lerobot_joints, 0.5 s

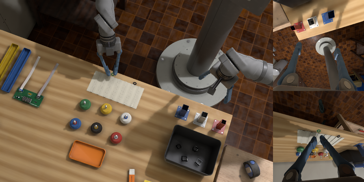R joints 62 56 -70 98 95 -69 15, 615 -256 44, 37 34 -87, -67 74 0, 12. L joints 83 41 -78 113 131 -123 100, 472 158 150, 0 0 -100, -24 -97 0, 124. Camera 1110 132 1492, -31 -16 -94, -55 83 4
{"right_j1.pos": 61.8, "right_j2.pos": 55.9, "right_j3.pos": -69.7, "right_j4.pos": 97.8, "right_j5.pos": 95.2, "right_j6.pos": -69.0, "right_j7.pos": 15.4, "right_grip.pos": 9, "left_j1.pos": 83.0, "left_j2.pos": 40.9, "left_j3.pos": -77.6, "left_j4.pos": 112.6, "left_j5.pos": 130.8, "left_j6.pos": -123.2, "left_j7.pos": 100.1, "left_grip.pos": 100}

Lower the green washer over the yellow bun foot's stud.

{"right_j1.pos": 59.2, "right_j2.pos": 55.1, "right_j3.pos": -70.0, "right_j4.pos": 96.6, "right_j5.pos": 92.5, "right_j6.pos": -66.1, "right_j7.pos": 13.9, "right_grip.pos": 9, "left_j1.pos": 83.0, "left_j2.pos": 40.9, "left_j3.pos": -77.6, "left_j4.pos": 112.6, "left_j5.pos": 130.8, "left_j6.pos": -123.2, "left_j7.pos": 100.1, "left_grip.pos": 100}
